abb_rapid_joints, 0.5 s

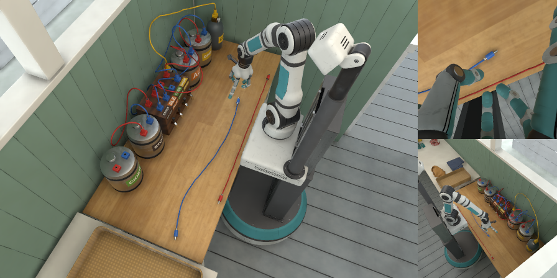R joints 44 3 138 0 34 126, 322 -252 184, 6 -6 -100, -98 -18 -5, 29, tips 0 -22 147, 113 -37 129, 13 18 147, -13 18 147, -111 -36 131. Torso joints 667. Base. Camera 66 807 1395, 20 -48 -86, -93 -38 0
MoveAbsJ [43.9,3.2,137.9,-0.1,34.1,125.9], vmax, fine, tool0;
g_MoveTo 29.2;
Set_thumb [0.0,-22.4,146.8];
Set_index [112.9,-36.7,129.0];
Set_middle [13.4,18.4,146.6];
Set_ring [-13.5,18.2,146.7];
Set_little [-111.4,-35.9,130.7];
Set_torso [666.8];
Set_base [0.0,0.0,0.0];

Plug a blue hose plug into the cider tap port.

MoveAbsJ [44.6,16.4,138.7,-0.2,20.1,125.8], vmax, fine, tool0;
g_MoveTo 29.5;
Set_thumb [0.0,-22.5,147.2];
Set_index [112.6,-36.7,129.2];
Set_middle [13.3,18.9,146.8];
Set_ring [-13.6,18.5,146.8];
Set_little [-113.4,-36.7,128.5];
